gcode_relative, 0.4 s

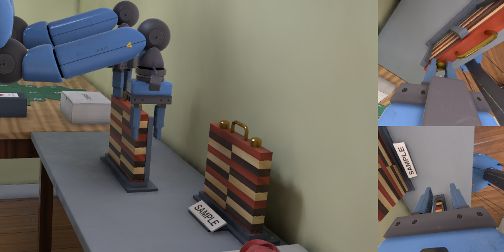R 489 -286 198, 0 0 -100, -100 0 0, 44. L 528 81 222, 0 0 -100, -76 -65 0, 25. Base. Camera 85 -1489 520, 38 90 -23, 93 -37 9

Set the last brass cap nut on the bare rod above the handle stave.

T2 G91 G1 X0.0 Y0.0 Z0.0 A0.0 B-0.1 C-47.8 S0.0
